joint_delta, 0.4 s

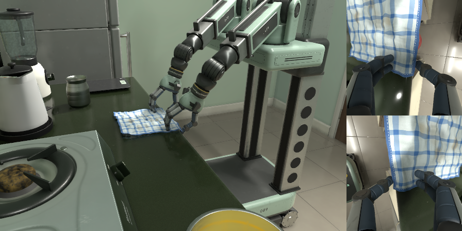R joints -39 72 97 -15 -51 45, 535 157 3, 41 7 -91, 91 0 41, 44, tips 0 -30 145, 12 29 147, -12 32 147. L joints 28 69 36 28 -53 -45, 534 327 3, 45 -19 -87, -89 0 -46, 44, tips 0 31 145, 12 -29 146, -12 -32 147. Torso joints 692. Camera 861 1181 462, -32 -86 -41, -94 35 0

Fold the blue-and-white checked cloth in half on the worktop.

R480483486440539556491t500504500i500496500m500494500 L521470482580555406490t500495500i500504500m500507500
